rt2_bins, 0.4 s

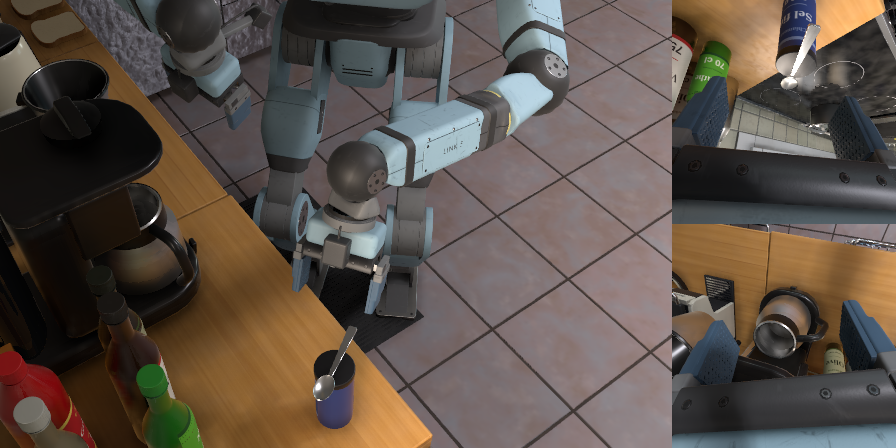R 644 -123 374, -33 -6 -94, 43 88 -21, 94. L 841 91 229, 42 -8 -90, 18 98 0, 93. Camera 1431 190 1055, -65 -11 -76, -17 99 0

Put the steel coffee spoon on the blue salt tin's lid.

0 128 128 128 128 128 128 0 125 128 130 128 128 128 2
